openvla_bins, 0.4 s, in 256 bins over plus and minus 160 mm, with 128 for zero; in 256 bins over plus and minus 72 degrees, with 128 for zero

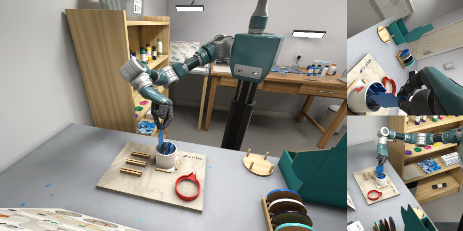R -43 37 565, -3 100 5, 96 4 -27, 0, tips 14 40 124, 23 51 125, 7 53 124, -10 43 56, -22 42 50. Base. Camera 1363, 3 -86 -50

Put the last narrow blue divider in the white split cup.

129 134 129 131 130 129 0 128 128 128 128 128 128 128 128 128 128 128 128 128 128 128 128 128 128
